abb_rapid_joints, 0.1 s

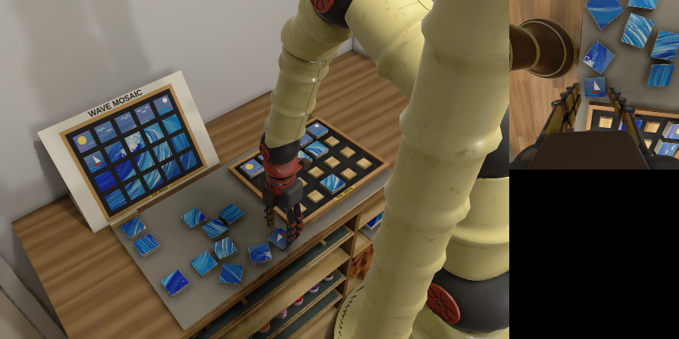R joints -12 16 44 103 -1 18 -105, 464 94 67, 0 -1 -100, 88 48 0, 59. Torso joints 263. Base. Camera -160 341 940, 68 -20 -70, -33 -94 -5
MoveAbsJ [-12.3,15.7,43.6,102.9,-0.8,17.7,-105.4], vmax, fine, tool0;
g_MoveTo 58.8;
Set_torso [263.1];
Set_base [0.0,0.0,0.0];

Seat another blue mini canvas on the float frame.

MoveAbsJ [-12.3,16.0,43.8,102.7,-0.8,17.4,-105.3], vmax, fine, tool0;
Set_base [0.1,-0.1,0.0];
